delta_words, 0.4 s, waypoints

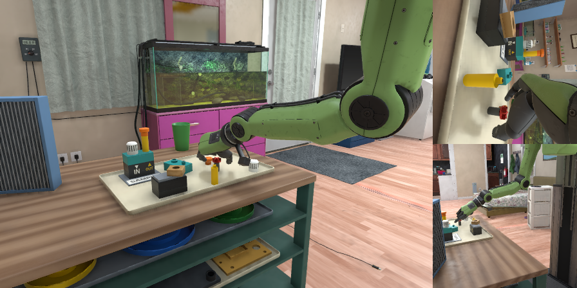R -4 260 787, 14 67 73, -98 -3 21, 39, tips 15 9 125, 15 84 126, 7 43 71, -10 40 64. Base. Camera 302, 0 26 97, 100 1 0

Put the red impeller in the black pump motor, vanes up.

R left 20 up 52 near 29 tipnear 2 ccw 1 open 2t500499500i500501500m500500502r500500502 B500500500
